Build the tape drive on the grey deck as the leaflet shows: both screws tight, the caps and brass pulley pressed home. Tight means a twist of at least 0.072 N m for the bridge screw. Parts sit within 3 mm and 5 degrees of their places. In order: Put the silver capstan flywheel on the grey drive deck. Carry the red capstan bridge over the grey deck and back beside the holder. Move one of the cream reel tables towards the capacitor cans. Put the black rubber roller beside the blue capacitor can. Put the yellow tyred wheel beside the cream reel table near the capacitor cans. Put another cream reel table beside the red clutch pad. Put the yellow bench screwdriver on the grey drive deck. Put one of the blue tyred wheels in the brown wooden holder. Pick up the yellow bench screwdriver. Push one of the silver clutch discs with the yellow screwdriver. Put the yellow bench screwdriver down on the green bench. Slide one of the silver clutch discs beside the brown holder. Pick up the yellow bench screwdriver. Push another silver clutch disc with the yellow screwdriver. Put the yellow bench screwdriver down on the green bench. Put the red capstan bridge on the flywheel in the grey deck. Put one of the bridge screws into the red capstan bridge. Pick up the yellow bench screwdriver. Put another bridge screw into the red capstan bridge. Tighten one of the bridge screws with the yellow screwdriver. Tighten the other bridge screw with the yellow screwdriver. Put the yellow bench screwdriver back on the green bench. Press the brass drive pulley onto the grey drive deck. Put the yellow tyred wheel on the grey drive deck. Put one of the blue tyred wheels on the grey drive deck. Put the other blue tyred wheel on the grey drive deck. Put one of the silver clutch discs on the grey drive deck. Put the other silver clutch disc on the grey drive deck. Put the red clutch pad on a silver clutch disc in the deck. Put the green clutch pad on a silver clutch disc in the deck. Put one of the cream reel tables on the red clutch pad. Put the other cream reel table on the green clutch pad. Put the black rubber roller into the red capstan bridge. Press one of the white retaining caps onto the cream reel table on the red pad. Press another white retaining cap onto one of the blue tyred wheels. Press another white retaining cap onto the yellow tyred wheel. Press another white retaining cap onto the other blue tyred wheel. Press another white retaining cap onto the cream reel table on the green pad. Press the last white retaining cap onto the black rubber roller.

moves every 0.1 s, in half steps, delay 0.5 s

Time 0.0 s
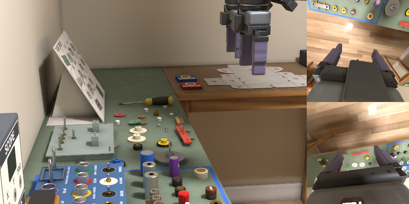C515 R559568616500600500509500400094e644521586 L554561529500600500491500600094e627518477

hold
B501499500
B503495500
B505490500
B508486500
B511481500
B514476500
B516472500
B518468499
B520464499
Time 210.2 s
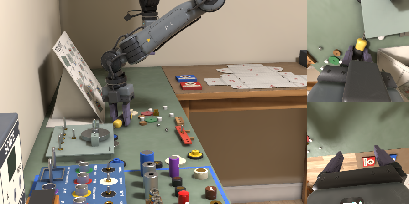C515 R495591756500600497486503599094e495489832 L471631647508600503405506530032e540526637

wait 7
L434486518
L434486518504496516500
hold
hold
L434486518503496514500
hold
hold
hold
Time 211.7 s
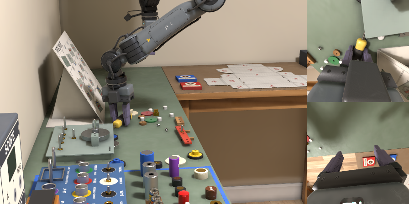C515 R495591756500600497486503599094e495489832 L471631647507600503405506529032e540526637

hold
hold
hold
hold
L434486518503496514500
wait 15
L434486516
hold
L434486516503494514500
hold
hold
hold
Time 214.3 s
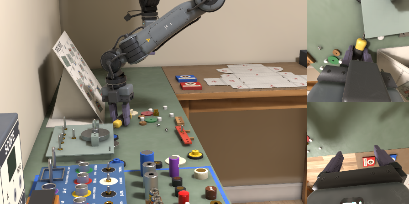C515 R495591756500600497486503599094e495489832 L471631648508600503404507529032e540526637

hold
hold
hold
hold
hold
hold
L434486516
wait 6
L434486516
L434486516504494516500
hold
hold
hold
hold
hold
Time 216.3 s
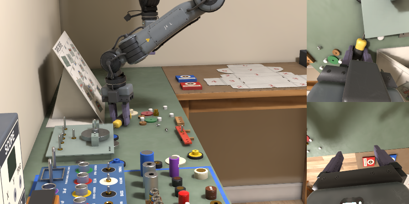C515 R495591756500600497486503599094e495489832 L471631648508600503404507528031e540526637

L434486516
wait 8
L434486516
hold
hold
hold
hold
hold
L434486516503494514500
hold
hold
hold
hold
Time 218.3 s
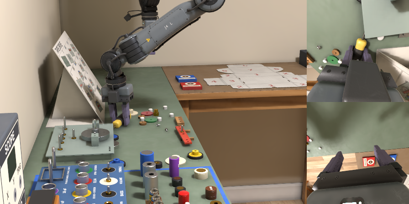C515 R495591756500600497486503599094e495489832 L471631648507600503404506527031e540526637

L431486515
hold
hold
hold
L433484515
hold
hold
L433482515
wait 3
L433482515504494516500
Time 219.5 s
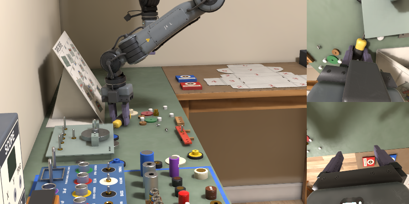C515 R495591756500600497486503599094e495489832 L471631648508600503404507527031e540527637

hold
L433482515503494514500
hold
hold
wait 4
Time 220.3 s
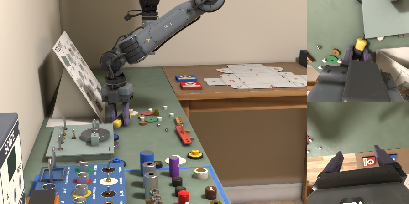C515 R495591756500600497486503599094e495489832 L471631648508600504404506526031e540527637

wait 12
L433484515503494514500
hold
hold
hold
hold
hold
hold
hold
L433484515502494516500
hold
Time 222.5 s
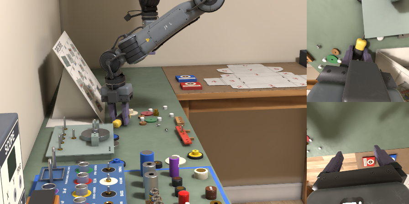C515 R495591756500600497486503599094e495489832 L471631648508600504403507525031e539527638

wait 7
L432484513503494514500
hold
hold
hold
hold
hold
hold
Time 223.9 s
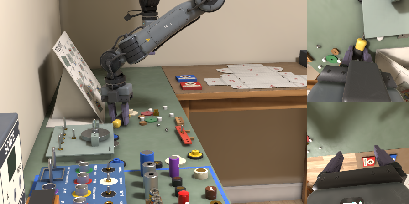C515 R495591756500600497486503599094e495489832 L471631648508600504403506525031e540527638

hold
hold
L432484513
L432484513501494515500
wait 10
L432484513
hold
hold
hold
hold
L432484513501494515500
hold
hold
hold
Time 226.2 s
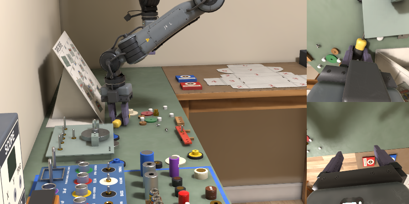C515 R495591756500600497486503599094e495489832 L470631648508600504403507524031e539527638

hold
hold
hold
hold
hold
L432484513504494516500
hold
hold
hold
L432484513501494515500
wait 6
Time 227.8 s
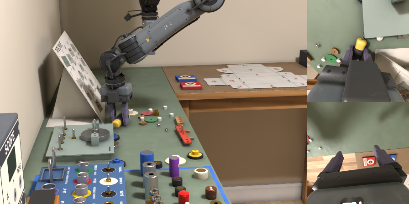C515 R495591756500600497486503599094e495489832 L470631648507600504403506523031e539527638

hold
hold
hold
L432484513
hold
L432484513503494514500
hold
hold
hold
hold
L430484512
hold
L430484512502494516500
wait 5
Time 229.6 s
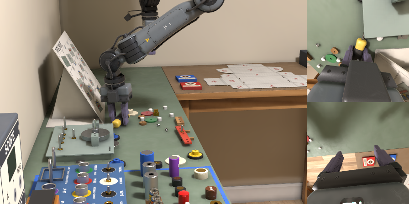C515 R495591756500600497486503599094e495489832 L470631648508600504403507523031e539527639

hold
L430484512501494515500
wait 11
L439484508
L447486507
R484498502501500502500 L456486504503498514500
L465486503
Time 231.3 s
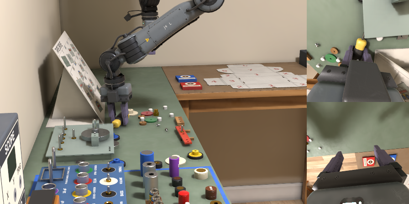C515 R495591756500600497486503599094e495489832 L470631648508600504403507522031e539527639

L472486500502500510500
L480488497501502508500e508498488
L482490498
L482492496
L481494490498500505500
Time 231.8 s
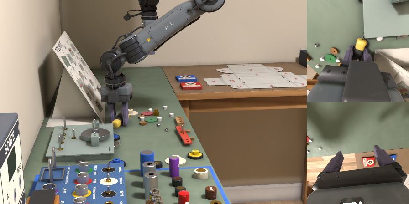C515 R494590756499600497486503599094e495489832 L470631648506600505402505522031e541526639

L478496482
hold
L481496488498500505500
hold
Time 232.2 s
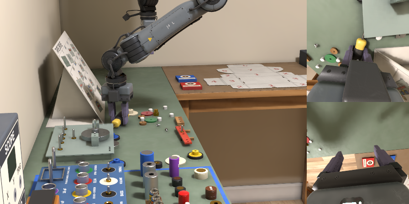C515 R493590756499600497486503599094e495489832 L470630648503600506403502522031e543526637

hold
L471496496497498503500
L460494500
L448494503498496507500
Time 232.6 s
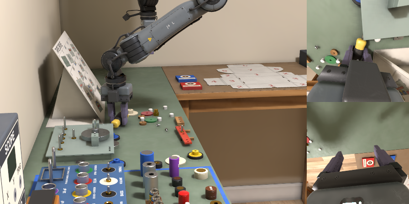C515 R493590756499600497486503599094e495489832 L469630646503600505403502523031e543526637

L438492506499494509500
L436492507
hold
hold
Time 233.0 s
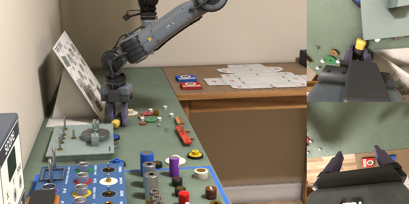C515 R494590756499600497486503599094e495489832 L469630646504600504403503523031e541526637

hold
L434492508
hold
hold
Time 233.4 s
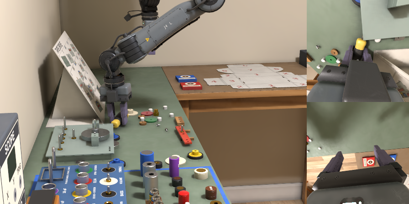C515 R495591756499600497486503599094e495489832 L469630646507600504403506523031e540527637

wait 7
L434490506503494514500
hold
hold
L432490506
hold
L432490506501494515500
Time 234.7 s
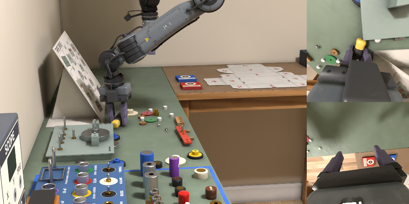C515 R495591756499600497486503599094e495490832 L469630646507600503403506522031e539527637

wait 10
L432490506501494515500
hold
hold
hold
hold
hold
hold
hold
hold
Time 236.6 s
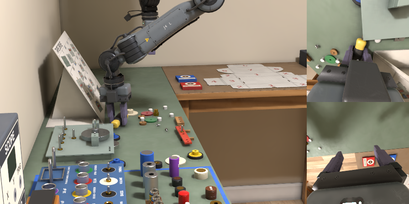C515 R495591756499600497486503599094e495489832 L469631646507600503402506521031e539527637

L432488506500494513500
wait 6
L432488506501492515500
hold
hold
hold
hold
L432488506
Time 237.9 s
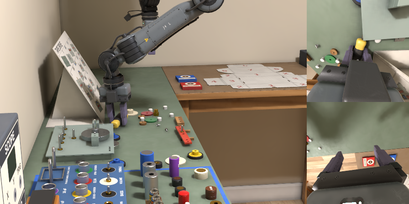C515 R495591756499600497486503599094e495489832 L469631646507600503402506521031e539527638

hold
hold
hold
L432488506
hold
hold
hold
L431488505501492515500
hold
L431488505501490515500
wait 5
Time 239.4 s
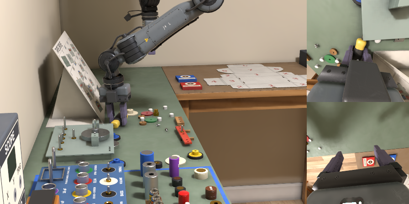C515 R495591756499600497486503599094e495489832 L469631647507600503402506520031e539527638

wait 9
L431488505501490515500
hold
hold
hold
hold
hold
hold
hold
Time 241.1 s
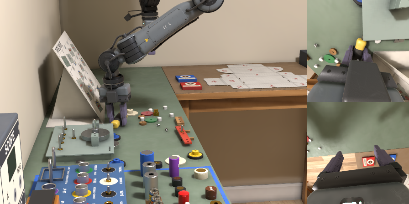C515 R495591756499600497486503599094e495489832 L469631647507600503402506518031e539527638

hold
hold
hold
hold
hold
L431486505
hold
hold
hold
L431486505501492515500
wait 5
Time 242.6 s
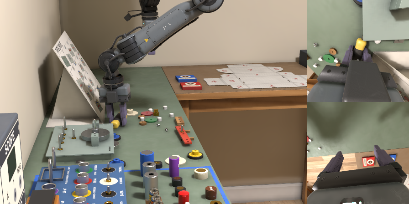C515 R495591756499600497486503599094e495489832 L469631647507600503402506517031e539527638

hold
hold
hold
hold
hold
L430486503
hold
hold
L430486503501492515500
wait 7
L430486503
hold
L430486503
hold
L430486503501494515500
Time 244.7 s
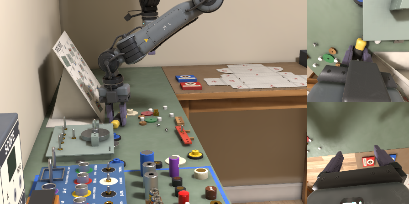C515 R495591756499600497486503599094e495489832 L469631647507600503401506516031e538527638

hold
hold
hold
hold
L432486502501492515500
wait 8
L432486502
hold
L432486502501492515500
hold
hold
hold
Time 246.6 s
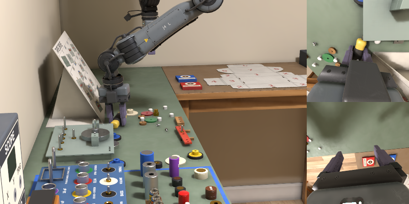C515 R495591756499600497486503599094e495489832 L468631647507600504401506515031e538527639

hold
hold
hold
hold
hold
L432486502
L430486503501492515500
hold
hold
hold
hold
hold
hold
hold
L430486503501492515500
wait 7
L430486501501492515500
hold
hold
hold
hold
hold
hold
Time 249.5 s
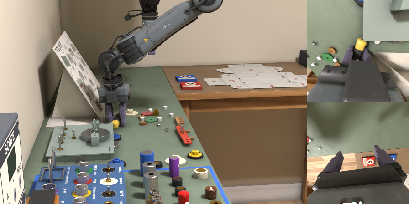C515 R495591756499600497486503599094e495489832 L468631647507600504401506513031e538527639

hold
L430486501501492515500
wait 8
L430486501501492515500
hold
hold
hold
hold
hold
hold
hold
L432486500
hold
hold
hold
hold
hold
hold
hold
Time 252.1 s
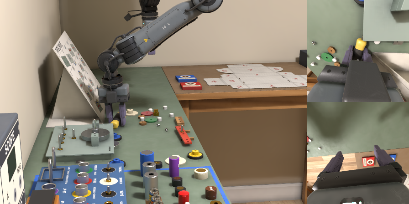C515 R495591756499600497486503599094e495489832 L468631647507600504401506512031e538527639

hold
hold
hold
hold
hold
hold
hold
L432484500
hold
L432484500499494515500
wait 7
L432484500499492515500
hold
hold
L432484500
hold
hold
hold
hold
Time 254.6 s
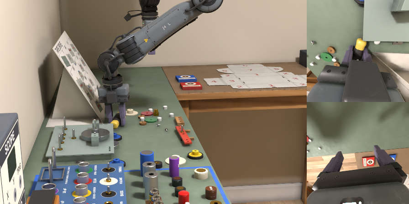C515 R495591756499600497486503599094e495489832 L468631647507600504401506511031e538527640

L432484500
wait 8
L432484500
hold
L430484501501494515500
hold
hold
hold
hold
hold
hold
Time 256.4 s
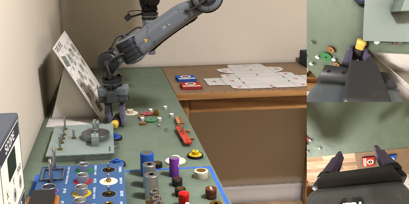C515 R495591756499600497486503599094e495489832 L468631647507600504401506510031e538527640

L430484501501494515500
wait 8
L432484500501494515500
hold
hold
hold
hold
hold
hold
L432484500499494515500
hold
hold
hold
hold
hold
L431484498
hold
L431484498501494515500
hold
hold
hold
